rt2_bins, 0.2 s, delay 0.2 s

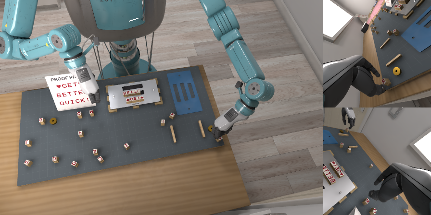R 445 -139 142, 0 0 -100, 98 22 0, 11, tips 15 29 125, 15 64 125, 6 44 73. L 651 288 67, 24 7 -97, -27 96 0, 15, tips 15 -24 124, 16 -66 125, 7 -44 74. Base. Camera 868 -30 876, -41 14 -90, 22 97 5

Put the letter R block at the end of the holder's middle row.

0 138 92 139 128 128 143 228 128 128 128 128 128 128 128 127 128 128 128 127 128 128 128 225 128 128 128 128 128 128 127 128 128 128 128 128
